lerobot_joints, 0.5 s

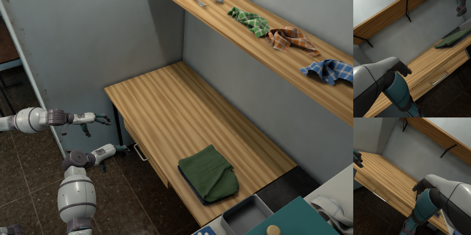R joints 86 50 -70 127 22 -76 69, 706 -101 1021, 34 5 -94, 93 12 34, 119, tips 21 -14 151, 30 129 153, 6 130 155. L joints 44 46 -27 121 17 -58 38, 735 225 935, 42 -6 -90, -89 14 -43, 119, tips 21 13 152, 30 -128 154, 6 -130 155. Torso joints 471. Base. Camera 482 -986 2212, 39 59 -71, 85 -53 2
{"right_j1.pos": 85.8, "right_j2.pos": 49.5, "right_j3.pos": -69.5, "right_j4.pos": 127.1, "right_j5.pos": 22.4, "right_j6.pos": -75.5, "right_j7.pos": 68.6, "right_grip.pos": 100, "right_thumb_x.pos": 21.0, "right_thumb_y.pos": -13.6, "right_thumb_z.pos": 151.5, "right_index_x.pos": 30.3, "right_index_y.pos": 129.3, "right_index_z.pos": 153.3, "right_middle_x.pos": 5.7, "right_middle_y.pos": 130.0, "right_middle_z.pos": 154.5, "left_j1.pos": 43.8, "left_j2.pos": 45.6, "left_j3.pos": -27.2, "left_j4.pos": 120.8, "left_j5.pos": 16.9, "left_j6.pos": -57.7, "left_j7.pos": 38.3, "left_grip.pos": 100, "left_thumb_x.pos": 21.0, "left_thumb_y.pos": 13.3, "left_thumb_z.pos": 151.7, "left_index_x.pos": 29.9, "left_index_y.pos": -128.2, "left_index_z.pos": 154.1, "left_middle_x.pos": 5.6, "left_middle_y.pos": -130.4, "left_middle_z.pos": 154.7, "t1.pos": 471.4, "forward.pos": 0.0, "left.pos": 0.0, "turn_left.pos": 0.0}

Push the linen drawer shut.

{"right_j1.pos": 86.0, "right_j2.pos": 49.6, "right_j3.pos": -69.3, "right_j4.pos": 127.2, "right_j5.pos": 22.8, "right_j6.pos": -75.6, "right_j7.pos": 68.4, "right_grip.pos": 100, "right_thumb_x.pos": 21.9, "right_thumb_y.pos": -14.3, "right_thumb_z.pos": 152.3, "right_index_x.pos": 30.2, "right_index_y.pos": 129.4, "right_index_z.pos": 153.3, "right_middle_x.pos": 5.8, "right_middle_y.pos": 129.9, "right_middle_z.pos": 154.9, "left_j1.pos": 44.9, "left_j2.pos": 45.9, "left_j3.pos": -27.2, "left_j4.pos": 121.2, "left_j5.pos": 18.7, "left_j6.pos": -59.5, "left_j7.pos": 37.9, "left_grip.pos": 100, "left_thumb_x.pos": 21.0, "left_thumb_y.pos": 13.6, "left_thumb_z.pos": 151.6, "left_index_x.pos": 29.9, "left_index_y.pos": -130.2, "left_index_z.pos": 153.9, "left_middle_x.pos": 5.6, "left_middle_y.pos": -130.4, "left_middle_z.pos": 154.8, "t1.pos": 471.3, "forward.pos": 0.0, "left.pos": 0.0, "turn_left.pos": 0.0}
